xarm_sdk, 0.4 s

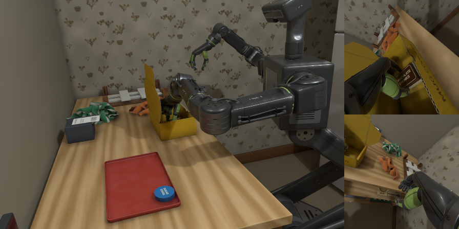R 379 -391 201, 9 1 -100, 100 -1 9, 26, tips 15 26 124, 21 68 126, 4 67 125, -12 68 122, -27 70 109. L 517 -33 36, 23 10 -97, -42 91 -1, 33, tips 15 -14 124, 15 -78 126, 6 -45 62, -10 -43 56, -22 -42 51. Base. Camera 382 1061 456, 11 -94 -33, -99 -8 -8
right.set_servo_cartesian([378.5, -391.4, 201.1, 174.8, -0.5, 89.7])
right.set_gripper_position(230)
right.move_thumb(15.1, 26.4, 124.5)
right.move_index(21.0, 67.7, 125.5)
right.move_middle(4.1, 67.0, 125.5)
right.move_ring(-12.4, 68.0, 121.8)
right.move_little(-27.3, 69.9, 109.2)
left.set_servo_cartesian([516.9, -33.0, 35.6, -179.5, 14.3, -155.3])
left.set_gripper_position(292)
left.move_thumb(14.7, -13.8, 124.5)
left.move_index(14.8, -78.3, 125.5)
left.move_middle(6.1, -45.2, 62.4)
left.move_ring(-10.1, -43.1, 55.9)
left.move_little(-21.9, -41.9, 51.2)
base.move(0.0, 0.0, 0.0)

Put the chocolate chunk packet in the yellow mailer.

right.set_servo_cartesian([378.8, -391.4, 201.0, 174.8, -0.4, 89.7])
right.set_gripper_position(228)
right.move_index(21.0, 67.3, 124.8)
right.move_ring(-12.5, 67.5, 121.8)
right.move_little(-27.2, 69.7, 109.2)
left.set_servo_cartesian([517.0, -32.9, 34.6, -179.5, 14.3, -155.3])
left.set_gripper_position(464)
left.move_thumb(14.7, 1.2, 124.4)
left.move_index(14.6, -94.2, 125.4)
left.move_middle(6.1, -44.2, 68.4)
left.move_ring(-10.1, -43.1, 59.9)
left.move_little(-20.9, -39.9, 56.2)
base.move(0.0, -0.1, 0.0)
